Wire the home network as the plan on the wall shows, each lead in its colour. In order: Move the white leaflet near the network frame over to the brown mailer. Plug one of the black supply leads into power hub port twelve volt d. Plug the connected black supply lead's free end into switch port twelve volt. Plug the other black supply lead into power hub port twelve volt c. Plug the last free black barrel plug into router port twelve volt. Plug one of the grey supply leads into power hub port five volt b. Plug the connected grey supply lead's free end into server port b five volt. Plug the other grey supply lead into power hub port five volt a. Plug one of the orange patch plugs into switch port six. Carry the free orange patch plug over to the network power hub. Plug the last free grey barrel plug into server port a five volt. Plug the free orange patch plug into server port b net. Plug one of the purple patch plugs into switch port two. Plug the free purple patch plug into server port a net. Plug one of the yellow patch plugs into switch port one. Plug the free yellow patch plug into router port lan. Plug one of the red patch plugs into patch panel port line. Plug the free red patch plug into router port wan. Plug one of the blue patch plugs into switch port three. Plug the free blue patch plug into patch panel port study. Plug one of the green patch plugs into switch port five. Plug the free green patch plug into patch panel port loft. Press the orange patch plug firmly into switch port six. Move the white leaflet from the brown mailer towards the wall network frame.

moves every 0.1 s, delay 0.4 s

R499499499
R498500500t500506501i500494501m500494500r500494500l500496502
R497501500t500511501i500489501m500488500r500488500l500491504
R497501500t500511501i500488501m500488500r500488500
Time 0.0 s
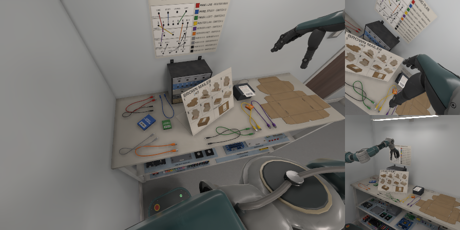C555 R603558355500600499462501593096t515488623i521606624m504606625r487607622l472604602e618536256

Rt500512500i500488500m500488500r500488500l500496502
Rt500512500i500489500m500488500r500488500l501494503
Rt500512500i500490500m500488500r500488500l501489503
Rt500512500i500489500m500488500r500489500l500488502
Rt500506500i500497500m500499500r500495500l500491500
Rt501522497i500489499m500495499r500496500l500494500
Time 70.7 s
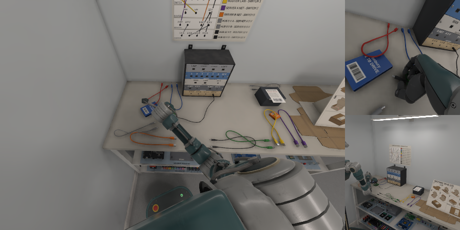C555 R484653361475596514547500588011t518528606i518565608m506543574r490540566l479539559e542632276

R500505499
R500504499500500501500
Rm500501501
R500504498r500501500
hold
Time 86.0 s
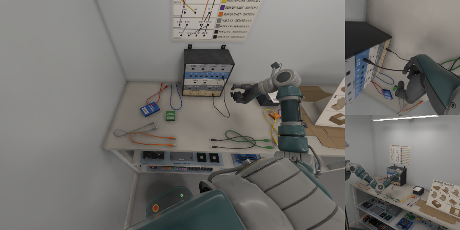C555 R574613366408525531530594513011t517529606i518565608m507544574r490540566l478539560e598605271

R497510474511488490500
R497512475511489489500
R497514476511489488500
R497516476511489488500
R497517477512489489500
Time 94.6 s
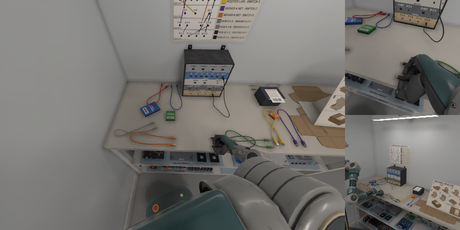C555 R553658310448586503506500600010t518529605i518565607m506544574r490540566l478539560e576610202

Rt499504501i500496501
hold
Rt499505500i500495500
Ri500495500
Ri500495500
Rt499502500i500496500
Rt499503500i500496500
Ri500498500
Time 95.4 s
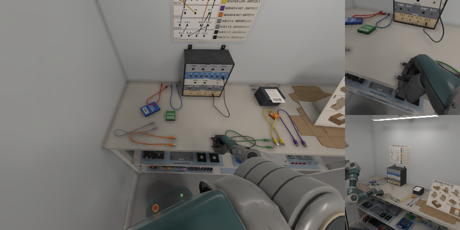C555 R553657309449586503506500600005t518532606i518561608m506544574r490540566l478539560e576609202

Rt499500499m500500499l500500499
Rt500502498i501497498m500500497r500500497l501500498
R499499499t500503498l501500497
R499493499t500504499i501496499m500500497r500500497
R498484501i500497499m500500497r500500497l501500497
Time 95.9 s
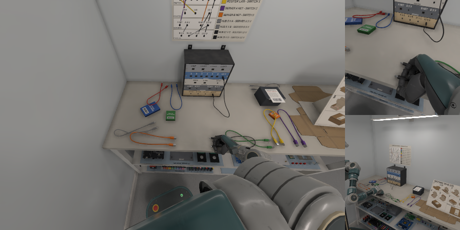C555 R553657309448586503506500600000t518535606i519556608m506544574r490540566l478539560e576610202

R498477502t500502500i500498500m500500497
R499471507502502502500m500500497r499501498l500501498
R500465514504504507500
R500458521506506511500i500497499
R500453526507506512500
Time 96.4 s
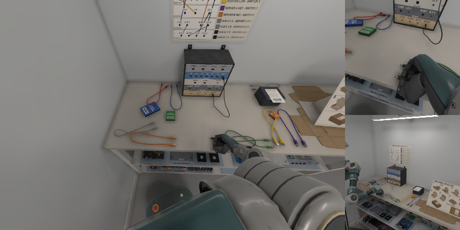C555 R553653309449586503506500600000t518535606i519555607m507544570r491540562l479539556e576609202

R500451528508507512500m500500501
R499450528508507513500t501503499
R499449527508507513500
R499449527508507513500
R499450527508507513500
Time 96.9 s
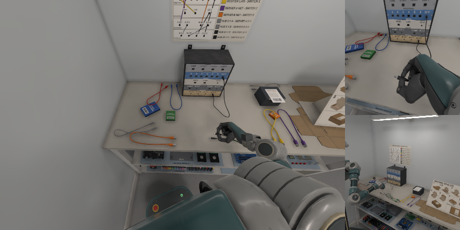C555 R553633319437577514514493599000t518535606i519555608m507544567r490541560l479540554e579609205

R499450528507507513500
R499450528507507513500
R499450528508507513500
R498451527508508513500
R497451526508508513500e496512541
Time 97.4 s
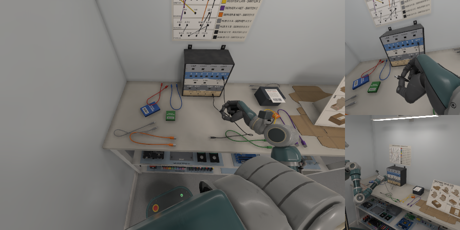C555 R553606333425558532529485595000t518535606i519555608m507544568r490541560l479540554e582615217

R495454525509508514500
R493458525509508515500
R490462524507509515500
R486466522504508515500
R485474518500507514500
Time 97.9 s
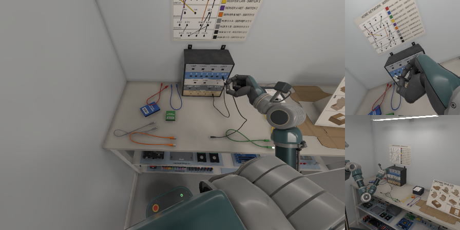C555 R553580348419534548545481588000t518535606i519555608m507544568r490541560l479540554e583620236

R487481514496505512500
R490487510494503509500
R493490507494502507500
R495494503496502504500
hold
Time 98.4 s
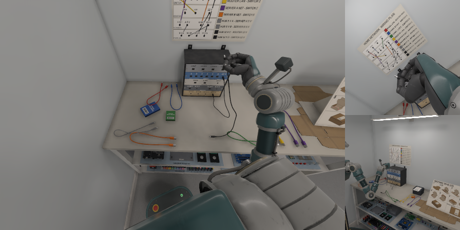C555 R547563360421510561560489579000t518535606i519555608m507544568r490541560l479540554e575626257

R498499499499500500500
R499499498
hold
hold
hold
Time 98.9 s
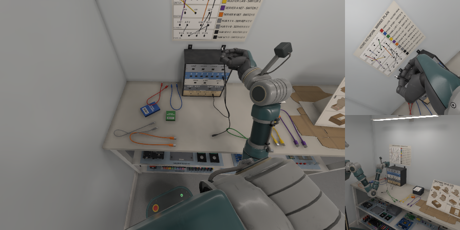C555 R545559363422508563563500578000t518535606i519555608m507544568r490541560l479540554e572626268

hold
R500499497
hold
hold
hold
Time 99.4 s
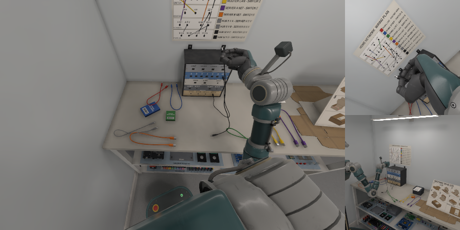C555 R545559363422508562563500578000t518535606i519555608m507544568r490541560l479540554e572625268

R491492506495502506500
R483485512491504512500
R477482516488505515500
R475484516488505515500
R474484515488505514500
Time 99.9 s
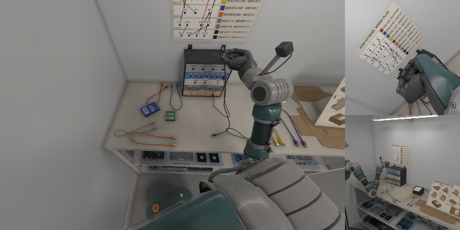C555 R545559362422508562563501578000t518535606i519555608m507544568r490541560l479540554e573626268

R473486515487504514500
R472488514487504515500
R472490513488504515500
R472490512488505514500
R473491512487505514500
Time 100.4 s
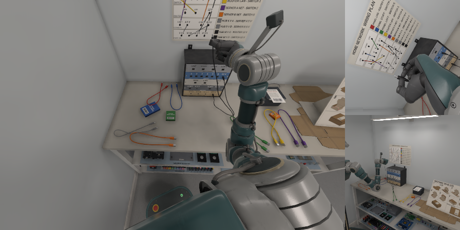C555 R533551371427502568565533569000t518535606i519555608m507544568r490541560l479540554e565620290

R474491512487505515500
R474492512488504515500e469482522
R474492511488504514500e470481520
R474492511488504514500e468481517
R475492510488505515500e466481514
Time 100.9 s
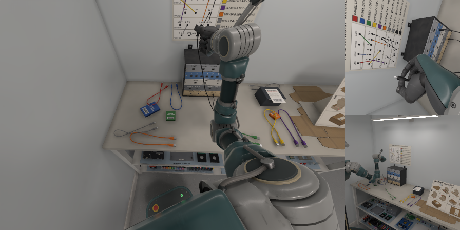C555 R520546379432500574557563553000t518535606i519555608m507544568r490541560l479540554e551610308

R476493510488505515500e468482511
R479496508487504515500
R481499507488504514500
R481508507489503511500
R481518507491501507500
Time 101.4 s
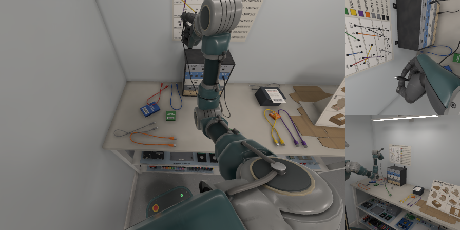C555 R508542385439499579540586532000t518535606i519555608m507544568r490541560l479540554e534600318

R488531503495499503500
R497541498498498500500e507530481
R503546495499497498500e513534477
R504546494499497497500e514532475
R504546493499497497500e522530475
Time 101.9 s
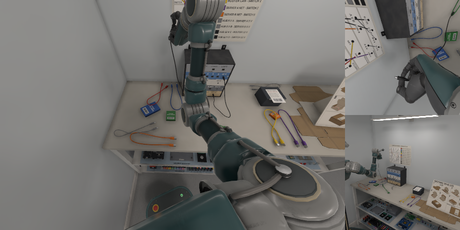C555 R499546390442503582524596513000t518535606i519555609m507544568r490541560l479540554e521596319

R505546492499497497500e530528475
R513543489498497496500e530525475
R520538484498497493500e527521475
R528529478497498488500e529515480
R535520474497499484500e533509486
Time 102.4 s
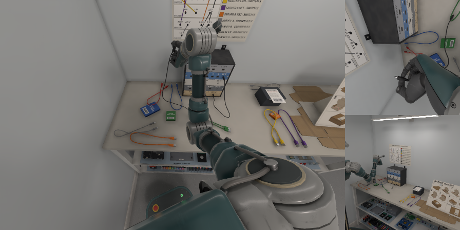C555 R500570388439507579527596512000t518535606i519555608m507544568r490541560l479540554e527611308

R540513472497500483500e536505488
R541511471497500483500i501496497e537503487
R541510470496500483500t500503499m500500499e537502485
R541510470496501483500t500504499i501495497m500500498r500501499l500501499e537501483
R540512473497501482500t500504498r500501498e538500480
